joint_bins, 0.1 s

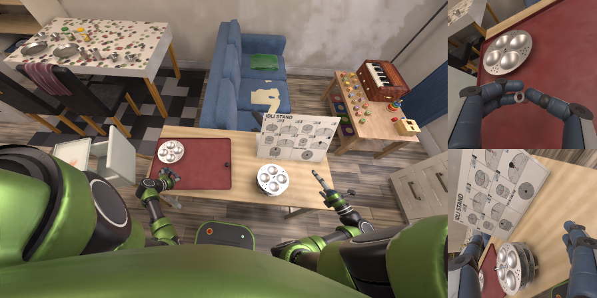R joints 66 -8 88 90 -99 56, 413 -422 175, 80 20 -57, -36 -60 -71, 126, tips 0 -75 146, 12 74 147, -12 74 147. L joints 44 -18 92 42 -76 0, 411 367 56, 75 18 -63, -14 -89 -43, 5, tips 0 12 129, 12 -7 130, -12 -13 130. Torso joints 762. Base. Camera 96 9 971, 48 7 -87, 14 -99 0

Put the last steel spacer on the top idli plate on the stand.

128 128 128 128 128 128 255 128 128 128 128 128 128 128 128 128 110 128 130 127 136 140 3 128 128 128 128 128 128 128 128 128 128 128 128 128
